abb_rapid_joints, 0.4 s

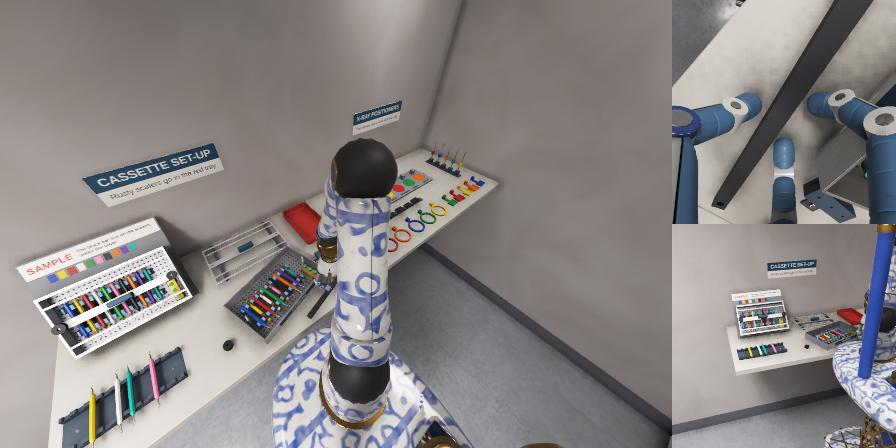R joints 42 26 15 134 -20 24 -27, 339 -159 15, -3 -1 -100, 96 29 -3, 39, tips 0 -28 146, 24 14 147, -23 13 147. Torso joints 556. Base. Camera 3 99 733, 55 -45 -71, -64 -77 0
MoveAbsJ [42.3,26.0,15.2,133.7,-20.0,23.7,-27.0], vmax, fine, tool0;
g_MoveTo 39.1;
Set_thumb [0.0,-27.7,146.4];
Set_index [24.4,14.1,146.5];
Set_middle [-23.2,13.4,146.6];
Set_torso [556.1];
Set_base [0.0,0.0,0.0];

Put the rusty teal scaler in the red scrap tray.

MoveAbsJ [46.0,18.0,19.9,132.1,-13.2,33.3,-30.3], vmax, fine, tool0;
g_MoveTo 38.7;
Set_thumb [0.0,-26.7,146.9];
Set_index [23.9,14.3,146.8];
Set_middle [-22.6,13.2,147.1];
